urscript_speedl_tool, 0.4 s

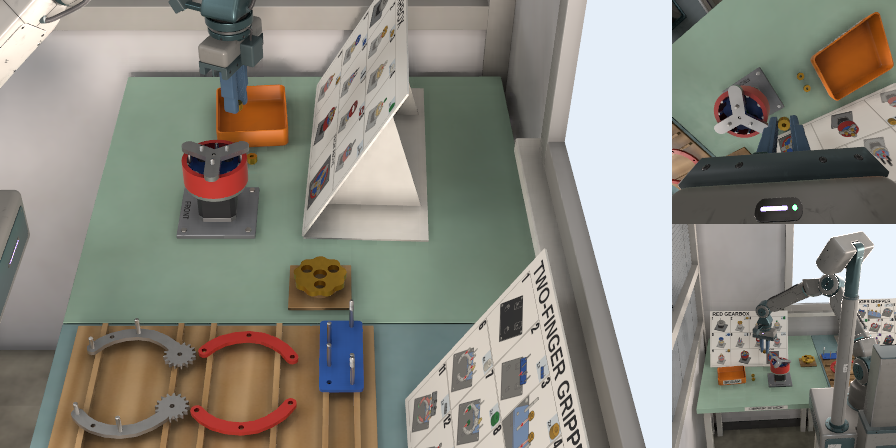R -154 946 1426, 1 100 0, 43 -1 90, 17. Base. Camera 1104, 0 64 77, 100 0 0

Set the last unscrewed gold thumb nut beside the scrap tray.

speedl(in_tool([-0.015, 0.096, 0.060, 0.00, 0.00, 2.07]), a=5)
rq_move(233)
set_base([0.000, 0.000, 0.000])
